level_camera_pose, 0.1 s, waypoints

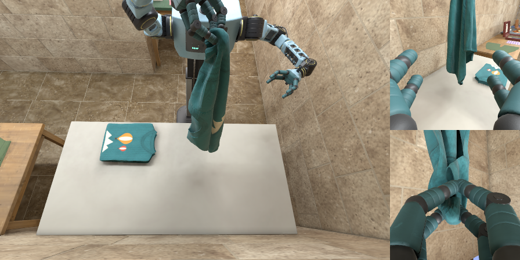R 51 286 356, 51 62 -60, 76 0 65, 0, tips 19 -1 130, 19 7 133, -19 4 132, -19 -14 132. L 421 686 538, -81 -3 -58, -58 0 81, 89, tips 19 52 131, 19 -53 131, -19 -52 131, -19 53 131. Base. Camera 1226, 3 91 40, 100 -3 0
R513571339551562440576500565000t500500500i500500500m500500500r500500500 L605671385419497442442500581089t500500500i500500500m500500500r500500500 B500500500

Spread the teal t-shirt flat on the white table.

R513574337551562440576500565000t500536466i500450439m500451438r500553444 L601674382419497442442500581064t500488500i500512500m500511499r500488500 B500500499
